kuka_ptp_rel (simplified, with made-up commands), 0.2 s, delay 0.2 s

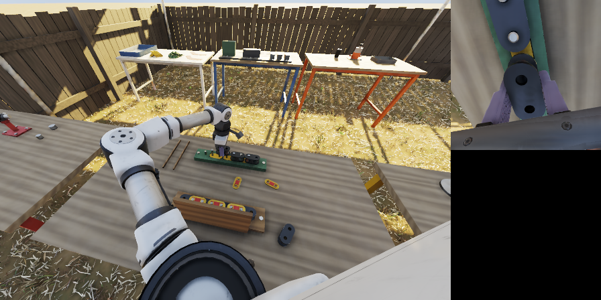R joints -26 99 100 91 81 79 56, 766 -179 72, 1 -1 -100, -87 49 -1, 36. Torso joints 674. Base. Camera 247 -25 618, 67 -22 -71, -31 -95 0

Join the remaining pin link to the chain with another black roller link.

PTP_REL {A1 0.25, A2 -0.65, A3 0.60, A4 -0.41, A5 0.55, A6 -0.53, A7 0.09}
GRIP(24.7)
